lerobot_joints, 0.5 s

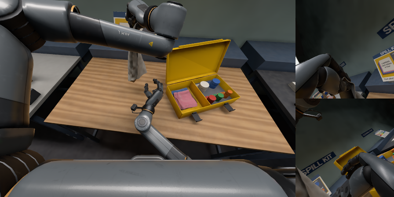R joints -5 6 -49 102 -97 -67 162, 500 -17 256, 96 26 -6, 27 -91 31, 31, tips 17 23 124, 26 71 125, 6 71 125, -13 40 67. L joints 108 41 -92 106 39 -116 114, 626 58 485, 53 44 -72, -56 -46 -69, 0, tips 16 -38 125, 24 -51 125, 6 -51 126, -14 -43 56. Torso joints 712. Base. Head 0 55. Camera 123 0 655, 57 0 -82, 0 -100 0
{"right_j1.pos": -5.2, "right_j2.pos": 6.0, "right_j3.pos": -48.7, "right_j4.pos": 102.1, "right_j5.pos": -96.7, "right_j6.pos": -67.3, "right_j7.pos": 162.3, "right_grip.pos": 33, "right_thumb_x.pos": 16.9, "right_thumb_y.pos": 23.0, "right_thumb_z.pos": 124.1, "right_index_x.pos": 25.7, "right_index_y.pos": 70.9, "right_index_z.pos": 124.7, "right_middle_x.pos": 5.6, "right_middle_y.pos": 70.7, "right_middle_z.pos": 124.9, "right_ring_x.pos": -13.1, "right_ring_y.pos": 39.9, "right_ring_z.pos": 66.9, "left_j1.pos": 108.2, "left_j2.pos": 40.6, "left_j3.pos": -92.4, "left_j4.pos": 105.6, "left_j5.pos": 39.5, "left_j6.pos": -115.9, "left_j7.pos": 114.0, "left_grip.pos": 0, "left_thumb_x.pos": 16.3, "left_thumb_y.pos": -37.6, "left_thumb_z.pos": 125.0, "left_index_x.pos": 23.8, "left_index_y.pos": -50.8, "left_index_z.pos": 125.0, "left_middle_x.pos": 5.6, "left_middle_y.pos": -50.7, "left_middle_z.pos": 125.8, "left_ring_x.pos": -13.5, "left_ring_y.pos": -42.7, "left_ring_z.pos": 56.1, "t1.pos": 711.7, "forward.pos": 0.0, "left.pos": 0.0, "turn_left.pos": 0.0, "pan.pos": 0.1, "tilt.pos": 55.1}

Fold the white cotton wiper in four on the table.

{"right_j1.pos": -2.9, "right_j2.pos": 7.1, "right_j3.pos": -50.7, "right_j4.pos": 101.3, "right_j5.pos": -95.1, "right_j6.pos": -71.2, "right_j7.pos": 162.2, "right_grip.pos": 32, "right_thumb_x.pos": 16.8, "right_thumb_y.pos": 22.9, "right_thumb_z.pos": 123.4, "right_index_x.pos": 25.6, "right_index_y.pos": 71.0, "right_index_z.pos": 124.9, "right_middle_x.pos": 5.6, "right_middle_y.pos": 70.2, "right_middle_z.pos": 124.3, "right_ring_x.pos": -13.1, "right_ring_y.pos": 40.4, "right_ring_z.pos": 66.9, "left_j1.pos": 111.7, "left_j2.pos": 38.7, "left_j3.pos": -95.5, "left_j4.pos": 103.7, "left_j5.pos": 44.2, "left_j6.pos": -116.1, "left_j7.pos": 116.7, "left_grip.pos": 0, "left_thumb_x.pos": 19.3, "left_thumb_y.pos": -60.5, "left_thumb_z.pos": 116.9, "left_index_x.pos": 22.9, "left_index_y.pos": -39.5, "left_index_z.pos": 120.6, "left_middle_x.pos": 5.6, "left_middle_y.pos": -39.3, "left_middle_z.pos": 119.6, "left_ring_x.pos": -13.3, "left_ring_y.pos": -41.9, "left_ring_z.pos": 56.8, "t1.pos": 711.3, "forward.pos": 0.0, "left.pos": -0.1, "turn_left.pos": 0.0, "pan.pos": 0.1, "tilt.pos": 55.1}
